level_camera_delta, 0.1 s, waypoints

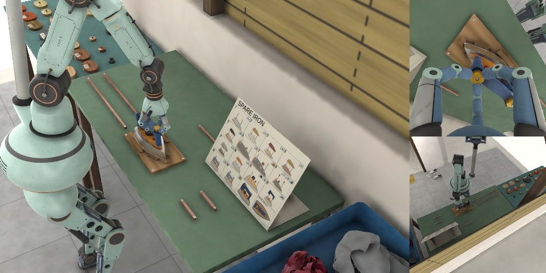R -178 1117 1413, 0 100 0, -70 0 71, 20, tips 0 -19 132, 16 8 131, -16 8 131. Base. Camera 1246, 0 63 78, 100 0 0

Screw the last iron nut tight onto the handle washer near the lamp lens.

R501500499500576500486t500505498i494496497m507495495 B499500500
